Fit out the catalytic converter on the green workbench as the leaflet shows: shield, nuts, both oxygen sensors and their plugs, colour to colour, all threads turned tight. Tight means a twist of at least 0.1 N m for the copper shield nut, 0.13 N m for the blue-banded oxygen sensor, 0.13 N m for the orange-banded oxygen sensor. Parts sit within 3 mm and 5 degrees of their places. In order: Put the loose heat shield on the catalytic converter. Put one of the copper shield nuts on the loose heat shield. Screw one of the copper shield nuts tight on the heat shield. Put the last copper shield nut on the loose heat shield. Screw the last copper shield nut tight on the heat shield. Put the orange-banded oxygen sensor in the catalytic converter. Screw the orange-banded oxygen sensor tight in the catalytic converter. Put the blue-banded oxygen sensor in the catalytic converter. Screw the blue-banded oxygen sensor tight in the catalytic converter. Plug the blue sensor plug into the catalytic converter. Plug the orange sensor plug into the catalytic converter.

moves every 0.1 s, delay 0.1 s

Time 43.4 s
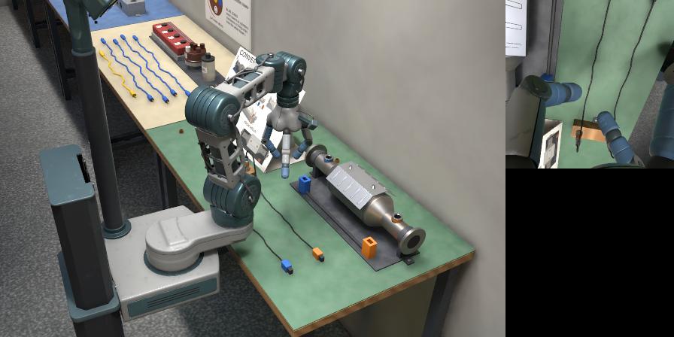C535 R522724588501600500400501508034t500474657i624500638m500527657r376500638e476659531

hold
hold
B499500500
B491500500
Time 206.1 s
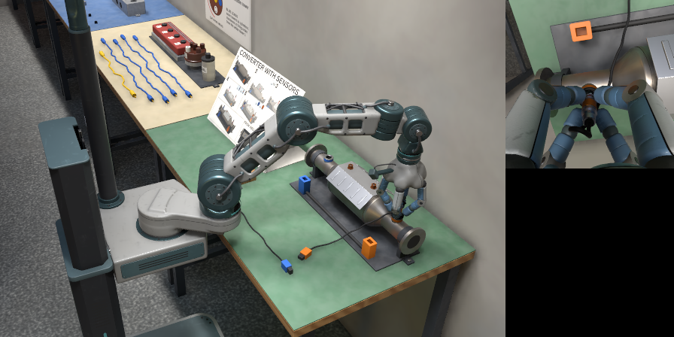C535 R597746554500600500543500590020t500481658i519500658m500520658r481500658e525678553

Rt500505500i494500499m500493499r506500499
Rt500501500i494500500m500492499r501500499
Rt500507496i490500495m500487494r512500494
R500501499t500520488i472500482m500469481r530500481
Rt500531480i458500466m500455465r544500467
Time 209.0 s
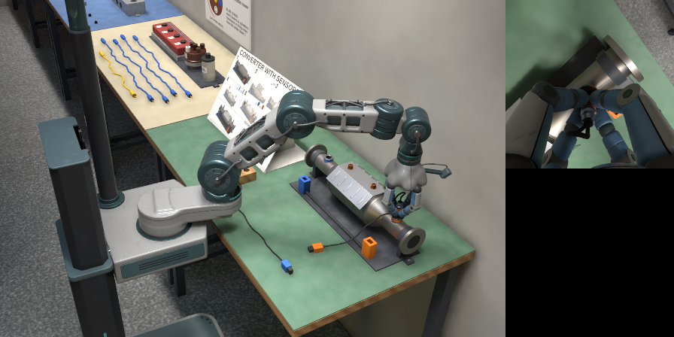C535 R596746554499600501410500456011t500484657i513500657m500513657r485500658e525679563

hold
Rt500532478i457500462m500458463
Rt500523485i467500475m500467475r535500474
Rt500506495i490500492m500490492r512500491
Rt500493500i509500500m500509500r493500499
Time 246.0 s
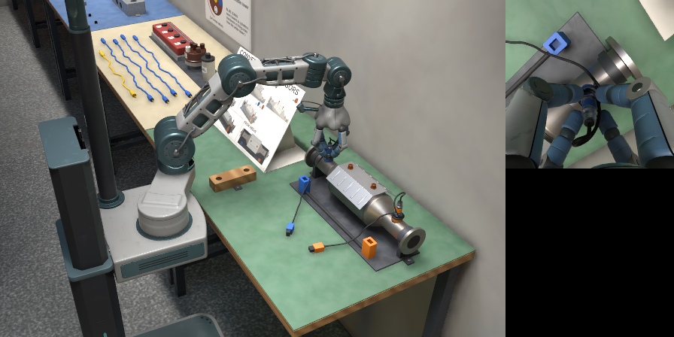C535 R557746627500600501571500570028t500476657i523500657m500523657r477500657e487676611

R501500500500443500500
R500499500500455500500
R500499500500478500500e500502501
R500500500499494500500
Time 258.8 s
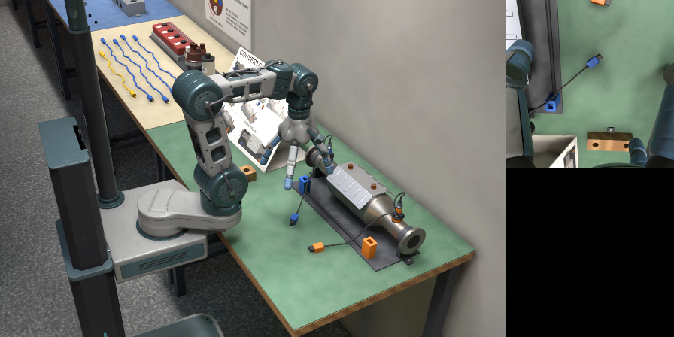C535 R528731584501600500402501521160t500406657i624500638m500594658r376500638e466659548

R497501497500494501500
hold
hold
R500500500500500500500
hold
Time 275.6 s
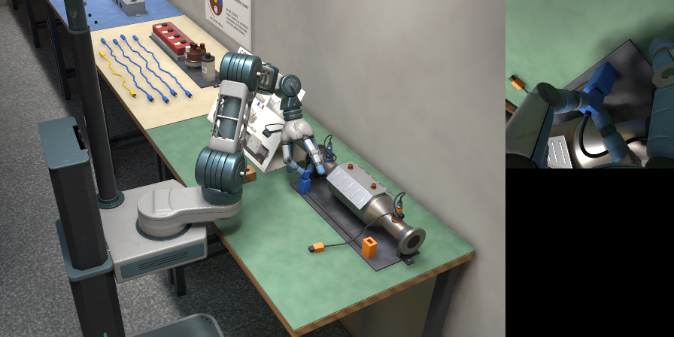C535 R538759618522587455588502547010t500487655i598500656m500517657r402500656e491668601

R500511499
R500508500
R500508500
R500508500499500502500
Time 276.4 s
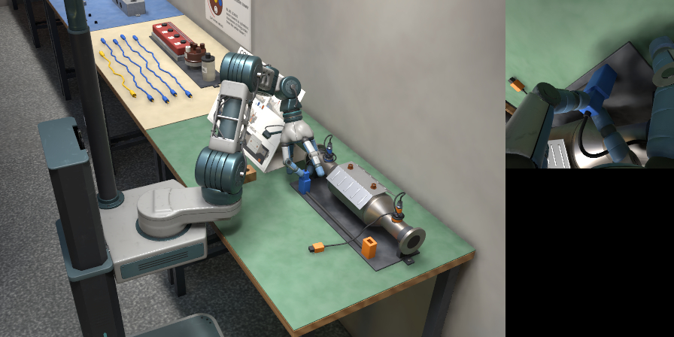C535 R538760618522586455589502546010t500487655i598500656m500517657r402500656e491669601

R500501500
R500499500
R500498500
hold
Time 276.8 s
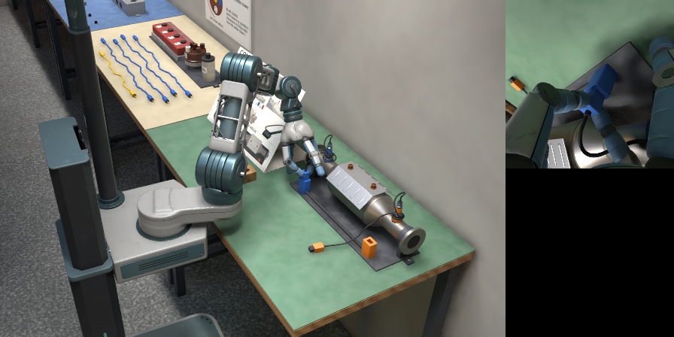C535 R538760618521586455588503547011t500487655i598500656m500517657r402500656e491669601

R500499500
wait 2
Rt500525483i502500499m500459468r498500499
Rt500511492i512500493m500476484r488500493
Rt500494500i519500488m500499497r485500491
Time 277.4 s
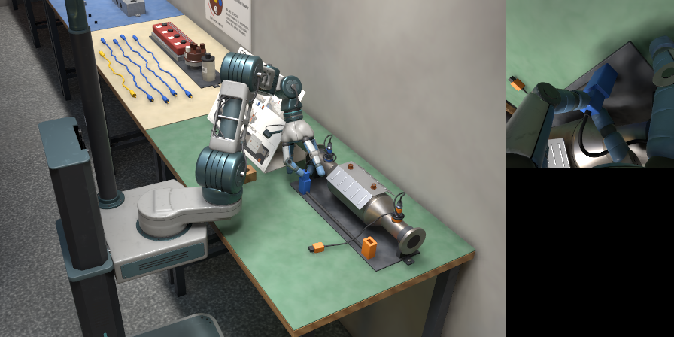C535 R538760618521587455588503547011t500486656i601500654m500517657r400500655e491669601

Rt500488502i523500485m500509500r480500487
Rt500488502m500510501
Rt500491502m500510502r488500490
Rt500497501i504500496m500505501
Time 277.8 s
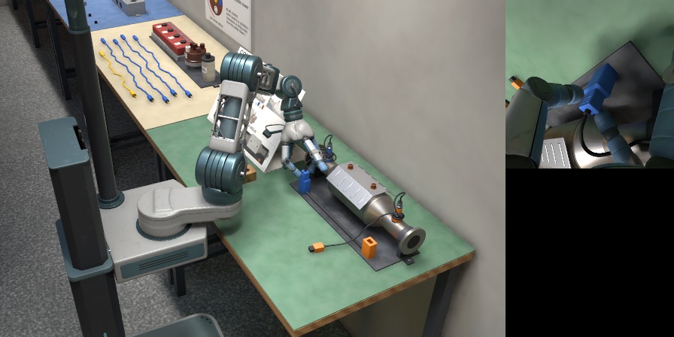C535 R538760618521587455588503547032t500474657i622500640m500525657r380500642e491669601

Rm500501500
R500499500500498500500t500497500m500504500r498500498
R499497501500494500500m500505500
R498494501501488500500
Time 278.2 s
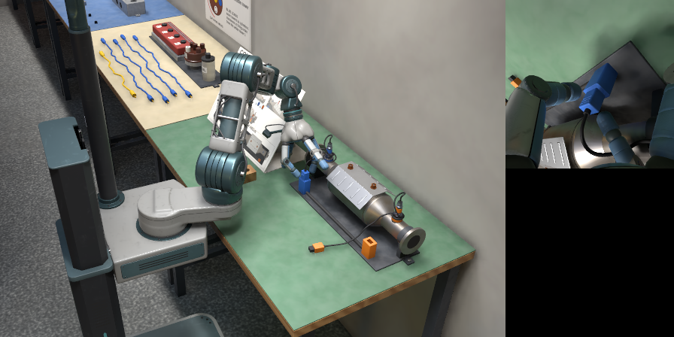C535 R538759618523587455587503550038t500471658i624500638m500528657r376500639e490668600

R497492501501481501500m500504500
R495489501501475501500m500501500
R493487503500469500500m500499500
R491485502500470499500
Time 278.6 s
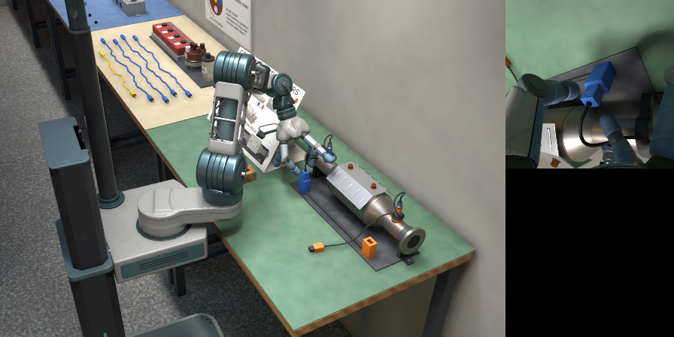C535 R537755619536587467564503577042t500470658i624500638m500531657r376500638e485663591

R488485499500474499500
R485487497499481500500m500499500
R483488494499489500500
R481488490500495500500
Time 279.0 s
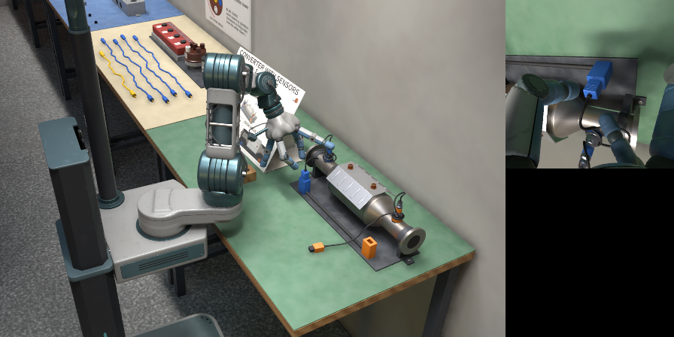C535 R531749618545587478539503592041t500470658i624500638m500530657r376500638e480659578

R480489486500497501500
R480492480499497502500t500503499m500497499
R482497474499496504500t500507498i498500502m500491497r502500502
R487501465499494506500t500503499i499500500m500496499r500500499
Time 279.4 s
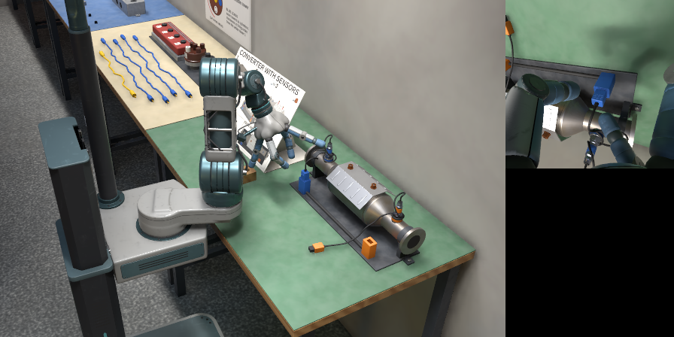C535 R523746611544588481533504594035t500473657i624500638m500527657r376500639e478657566

R493506456499491509500t500499501m500501501
R500510450499488510500i501500499
R505512447500487511500e486501444
R509513447501487511500t500499500e479499453
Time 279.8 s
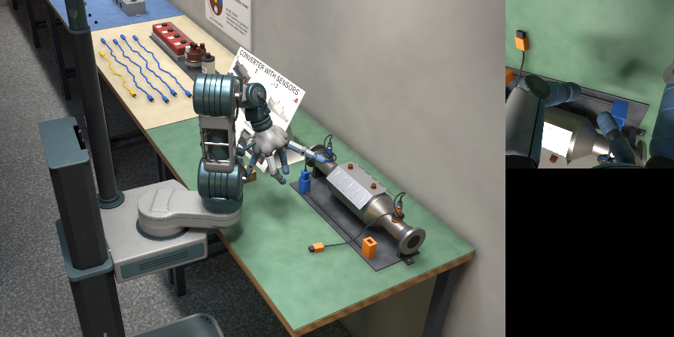C535 R522750591535593486517508598036t500472658i624500639m500527657r376500638e475658543

R513513447501487510500m500501500e476498465
R516513448501487509500e477499475
R518514449502487509500
R521515450503487509500
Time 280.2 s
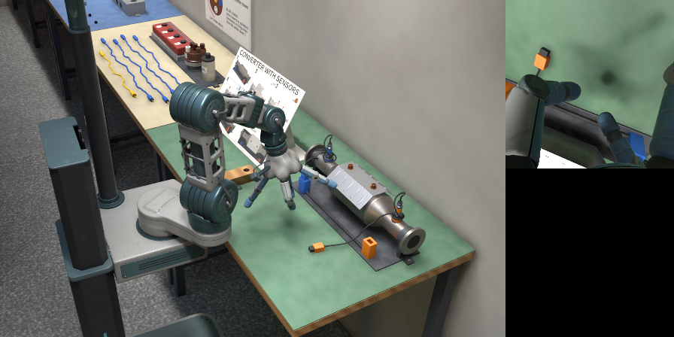C535 R527756569524597493496508600037t500472657i624500638m500528657r376500638e466657532

R526515454503486508500
R527514459503487507500
R526513467502489506500
R522511478502492504500
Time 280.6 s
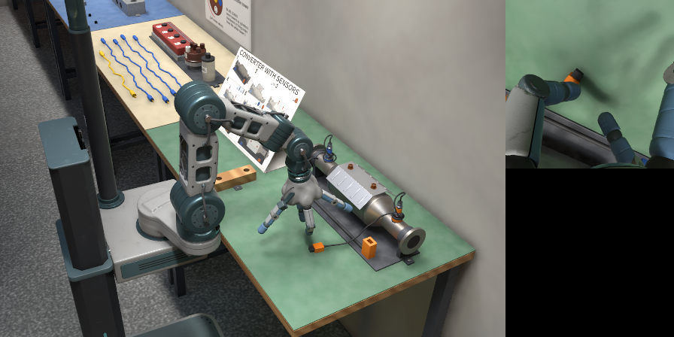C535 R537762552513599501477502597038t500472657i624500638m500528657r376500638e472658532

R517507488501495502500
R510504494501497501500
hold
R501500500
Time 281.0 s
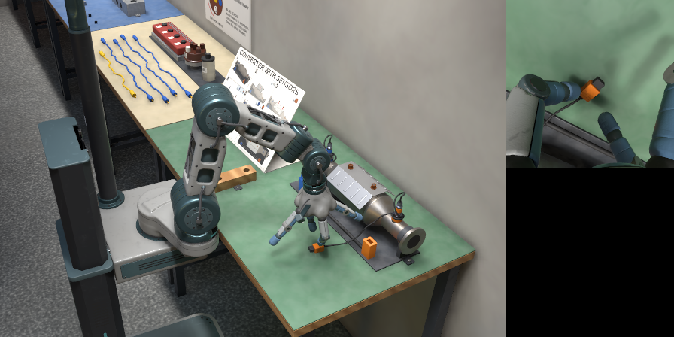C535 R542764549510599503471499596038t500472657i624500638m500528657r376500638e478659532

hold
hold
R502504502t500501500m500499500
R505509503t500504499i499500501m500494498r502500501
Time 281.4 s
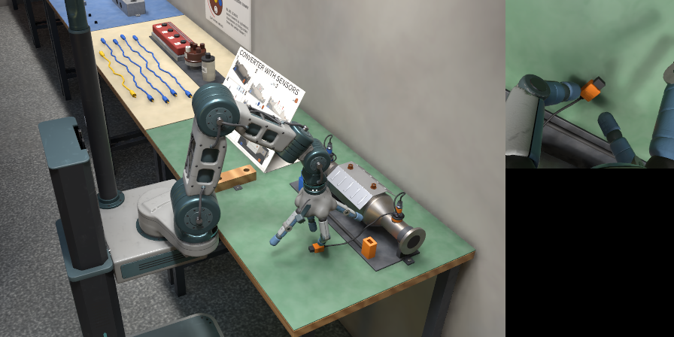C535 R543765549510599503471500596037t500472657i624500638m500528657r376500638e478659533

R509516505t500501500i500500499m500499500r500500499
R511520505r500500499
R508520504i501500499r499500499
R504517503r500500501
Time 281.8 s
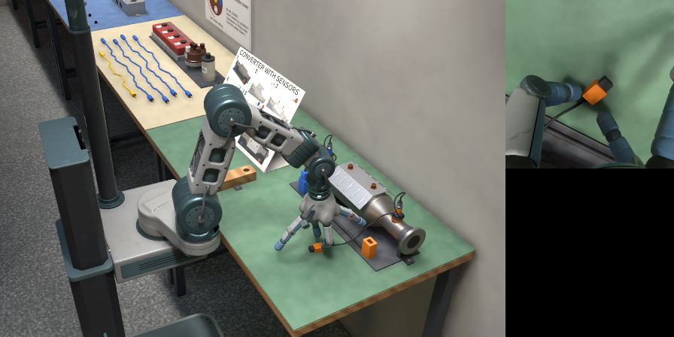C535 R546772551510599503471500596034t500473657i624500638m500527657r377500638e486661535

R500512501r499500500
R500508500e503504499
R500504500500499500500e501503498
hold
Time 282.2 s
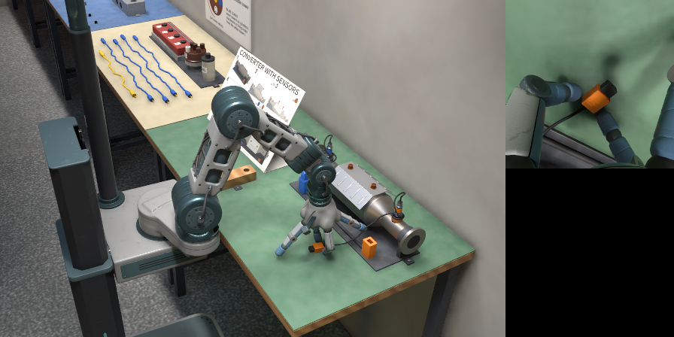C535 R547776551510599503471500596035t500473657i624500638m500527657r376500638e488663536

hold
Rt500505500m500496500
hold
Rt500505500m500496500
R500500500t500505500m500495500
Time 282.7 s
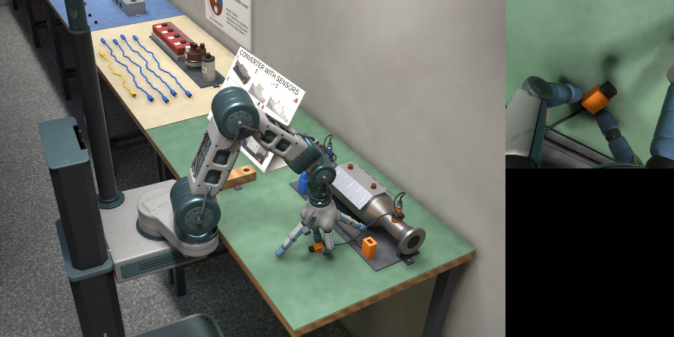C535 R547776551510599503471500596028t500477657i624500638m500524657r375500638e488663535

Rt500505500
Rt500505500m500496500
Rt500505500m500495500
Rt500502499m500497499
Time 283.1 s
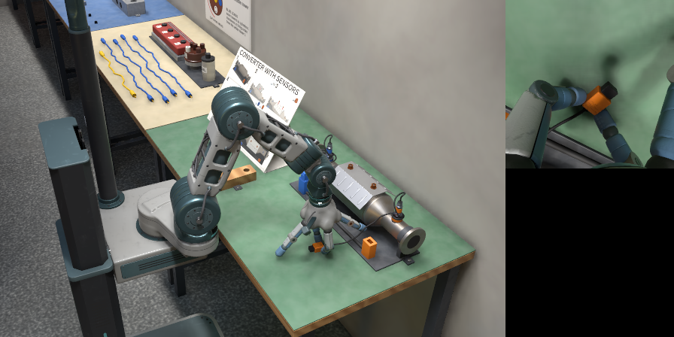C535 R547776551510599503471500596020t500482658i624500638m500521658r375500638e488663535

Rt500505497i496500504m500492496r503500502
Rt500507497i493500506m500490496r506500506
Rr507500506
Ri493500505r507500505
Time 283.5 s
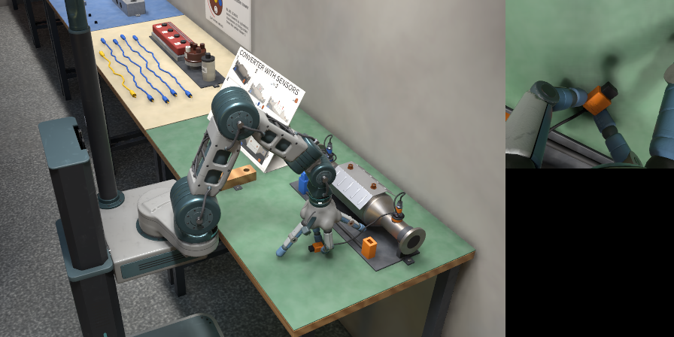C535 R547776551510599503471500596018t500483657i620500642m500519658r379500641e488663535

Ri493500505r507500505
Ri493500505r507500505
Ri493500505r507500505
Ri493500505r507500505
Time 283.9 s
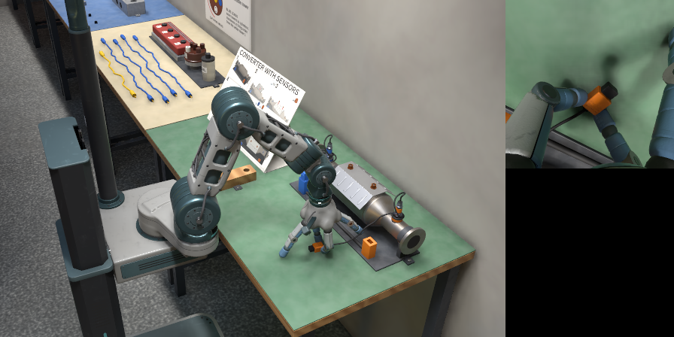C535 R547776551510599503471500596017t500483658i612500647m500520658r387500647e488663535

R500499500i493500505r507500505
R500498500i494500504r507500504
R500494499499501499500
R500488496499502499500i499500500r502500501
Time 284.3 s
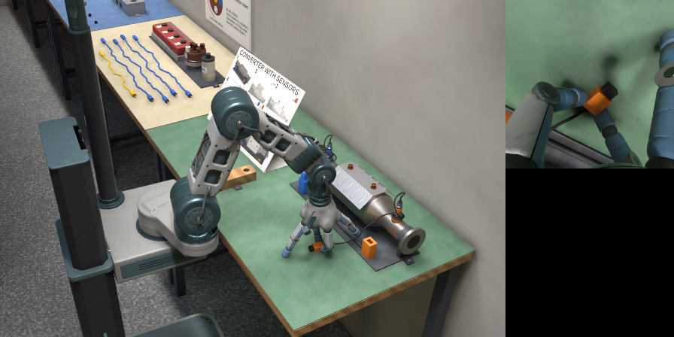C535 R547775551510599503471500596017t500483658i606500652m500520658r395500652e487662535

R501481492499505499500r502500501
R503475486498510499500i500500499
R505472480497515498500i497500501
R509471475496520496500
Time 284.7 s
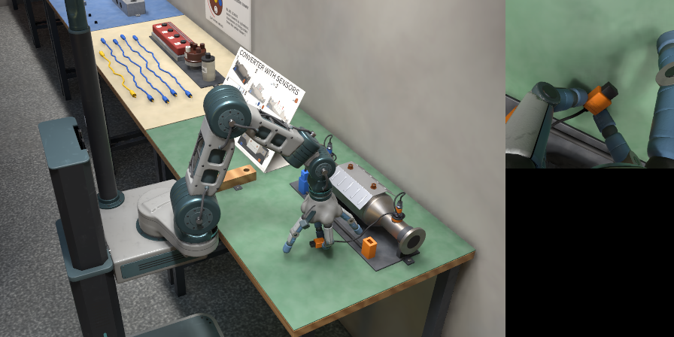C535 R547767547512599500481503598017t500483658i605500652m500520658r398500653e481660533

R514473471495524494500
R520476471495527493500
R527482473496528492500
R534487477496528491500
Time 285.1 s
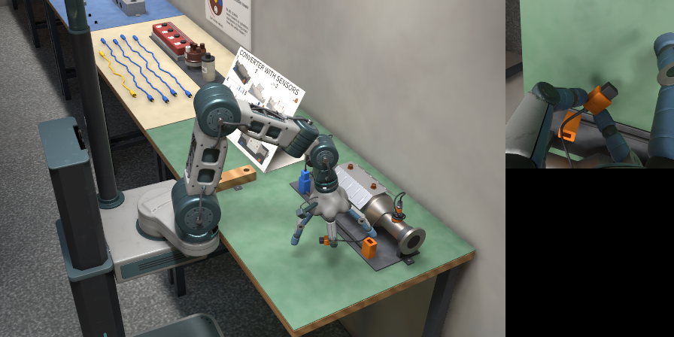C535 R554756534519598488517508598017t500483658i602500653m500520658r398500654e480659533

R538493483496527490500
R542499491496527489500
R542506498497525488500
R541513504497522488500
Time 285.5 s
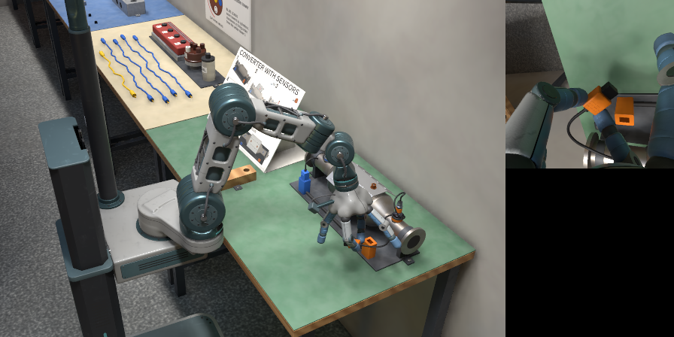C535 R570753528525594475555507583017t500483658i602500653m500520658r398500654e492662539

R535516509498518490500
R528517511499513492500e529516516
R520516510499508495500e521514511
R512513507499504497500
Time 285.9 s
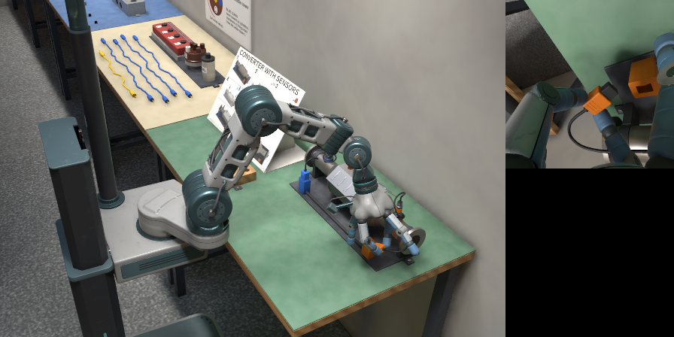C535 R584760531529590467574501567017t500483658i602500653m500520658r398500654e504669545

R506508506
hold
hold
hold
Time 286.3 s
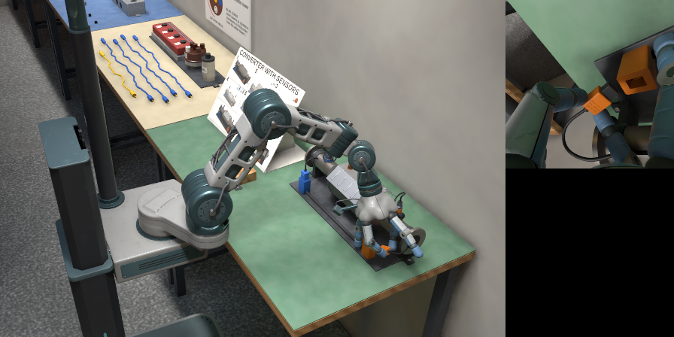C535 R586762532530589466576500566017t500483658i602500653m500520658r398500654e506670547

R500502500502499501500
R499504501503499502500
R498506501505500504500
R498506502506500506500
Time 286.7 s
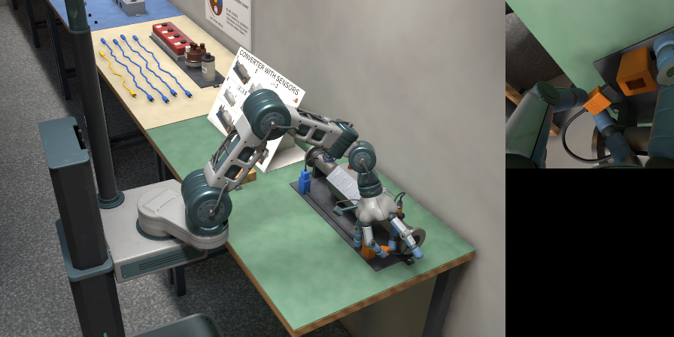C535 R586763533528591469575500566017t500483658i602500653m500520658r398500654e507670546

R498504502505500505500
R498500503504500504500
R498496503503500503500
R498494503
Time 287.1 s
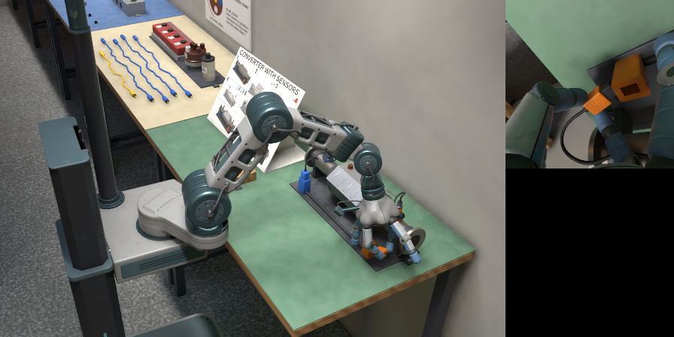C535 R585764534522594475575500566017t500483658i602500653m500520658r398500654e508670544

R497493503502500501500
R497492504502500502500
R497492504502500502500
R497493505502500502500
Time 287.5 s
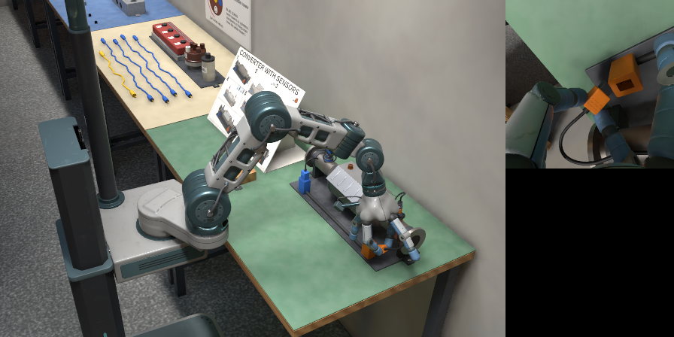C535 R584762535520595477575500566017t500483658i602500653m500520658r398500654e507669544

R496494505502500502500
R496495504502500502500
R496495504502500502500
R496494505502500501500
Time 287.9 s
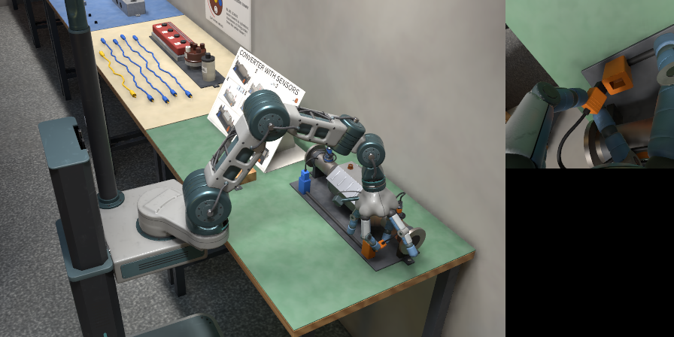C535 R582759537517596480575500566017t500483658i602500653m500520658r398500654e506669543

R497492504502499501500
R498490502502498501500
R499489500502493499500
R499489500503486497500
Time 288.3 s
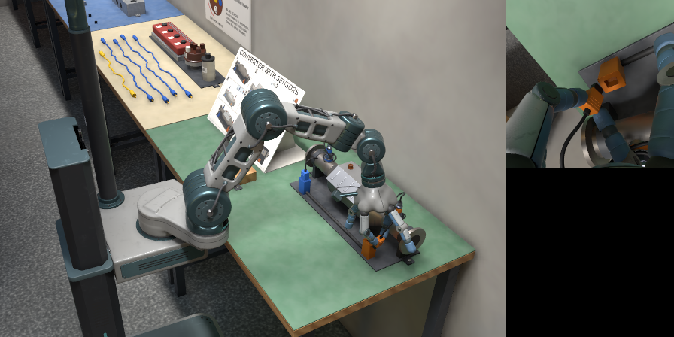C535 R581756538517597483573499568017t500483658i602500653m500520658r398500654e503667542

R497493500504478495500
R496497501505471492500
R495499502504468489500
R494499503503467487500
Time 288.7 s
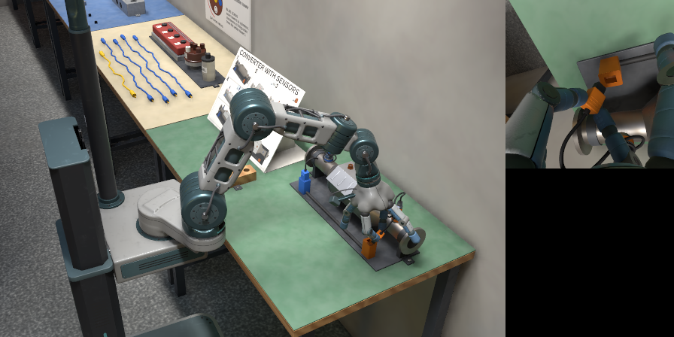C535 R581753539529595496546490588017t500483658i602500653m500520658r398500654e493664534

R494500504502467486500
R495501503500467485500
R495501503499468483500
R495501503498469481500
